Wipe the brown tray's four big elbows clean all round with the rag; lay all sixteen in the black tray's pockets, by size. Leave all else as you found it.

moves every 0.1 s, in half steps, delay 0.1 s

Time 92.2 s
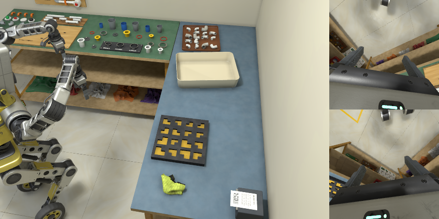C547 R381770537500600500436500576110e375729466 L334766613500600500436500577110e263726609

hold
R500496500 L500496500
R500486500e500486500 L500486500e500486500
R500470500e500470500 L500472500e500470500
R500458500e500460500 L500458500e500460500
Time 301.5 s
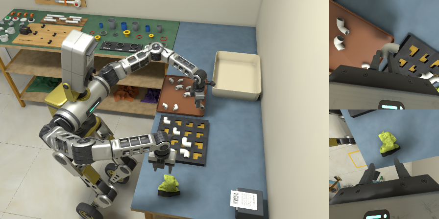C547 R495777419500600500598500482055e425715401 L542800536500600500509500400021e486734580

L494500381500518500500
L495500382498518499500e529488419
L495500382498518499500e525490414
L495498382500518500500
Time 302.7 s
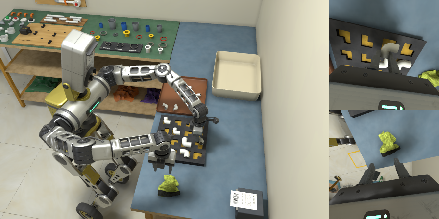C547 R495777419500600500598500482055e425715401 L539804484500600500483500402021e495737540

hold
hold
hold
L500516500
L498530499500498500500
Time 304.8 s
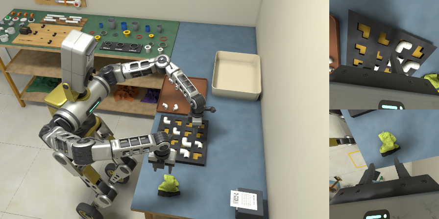C547 R495777419500600500598500482055e425715401 L536802504500600500504500400036e492733563

L482500628502462501500
L481500627501462503500
L482502628499462502500
L483502626500462500500
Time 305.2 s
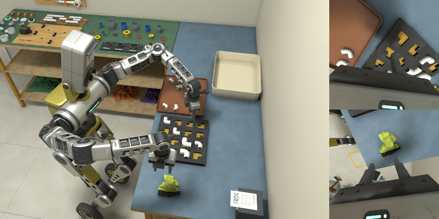C547 R495777419500600500598500482055e425715401 L533802531500600500532500405036e482734586

L483500626502462501500
L483498626502462501500
L485500627502462501500
L485504623502464501500
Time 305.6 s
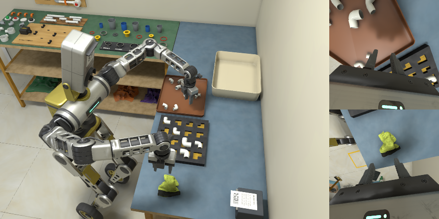C547 R495777419500600500598500482055e425715401 L529802559500600499558500418036e469740602

L487516605500468500500
L487528581500476500500
L492532547502486501500
L498524518
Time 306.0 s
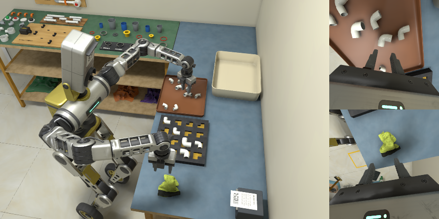C547 R495777419500600500598500482055e425715401 L526806579500600499574500432036e461745608

L502512501
L501504498
hold
hold
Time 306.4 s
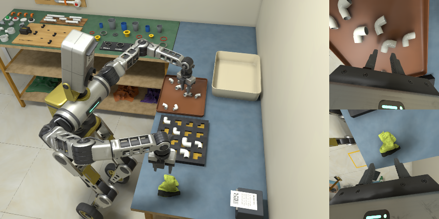C547 R495777419500600500598500482055e425715401 L527808580500600500574500433036e461745608

L500514500
L500528500
L500534500
L500530500
